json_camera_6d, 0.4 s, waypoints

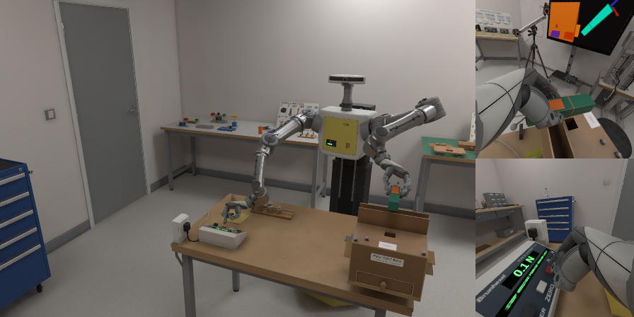R -64 330 1832, -44 85 -29, -88 -35 33, 0, tips 23 48 86, 19 51 134, 6 47 80, -11 44 71. L 624 136 1394, -27 90 -34, -91 -12 41, 30, tips 15 -26 134, 25 -72 135, 6 -73 135, -11 -73 131. Base. Camera 962, -1 -95 -32
{"right": {"position": [-0.064, 0.330, 1.832], "rotation": [-0.177, -0.397, -0.901, -0.880, -0.347, 0.326], "gripper": 0.000, "thumb": [0.023, 0.048, 0.086], "index": [0.019, 0.051, 0.134], "middle": [0.006, 0.047, 0.080], "ring": [-0.011, 0.044, 0.071]}, "left": {"position": [0.624, 0.136, 1.394], "rotation": [-0.325, -0.418, -0.848, -0.906, -0.120, 0.406], "gripper": 0.030, "thumb": [0.015, -0.026, 0.134], "index": [0.025, -0.072, 0.135], "middle": [0.006, -0.073, 0.135], "ring": [-0.011, -0.073, 0.131]}, "base": [0.000, 0.000, 0.000]}

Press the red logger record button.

{"right": {"position": [-0.065, 0.349, 1.832], "rotation": [-0.175, -0.399, -0.900, -0.882, -0.343, 0.324], "gripper": 0.000, "thumb": [0.023, 0.048, 0.087], "index": [0.018, 0.052, 0.134], "middle": [0.006, 0.047, 0.080], "ring": [-0.011, 0.044, 0.072]}, "left": {"position": [0.624, 0.136, 1.394], "rotation": [-0.331, -0.419, -0.845, -0.901, -0.125, 0.415], "gripper": 0.016, "thumb": [0.016, -0.057, 0.124], "index": [0.023, -0.056, 0.130], "middle": [0.007, -0.064, 0.132], "ring": [-0.011, -0.068, 0.130]}, "base": [0.000, 0.000, 0.000]}
